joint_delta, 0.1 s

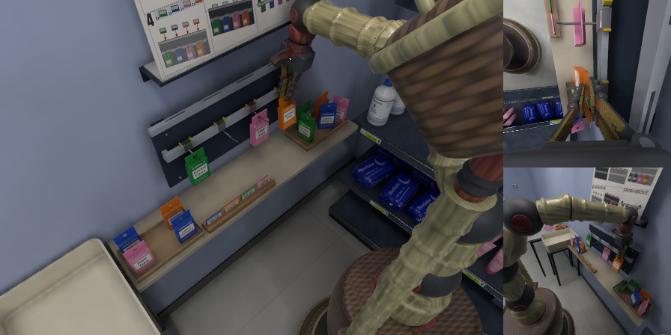R joints -11 3 25 72 3 70 76, 637 133 268, 16 8 -98, 90 40 18, 8. Torso joints 23. Base. Camera -162 465 935, 62 -16 -77, -29 -96 -3

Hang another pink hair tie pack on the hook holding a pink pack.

R500500500500500500500509 B500500500
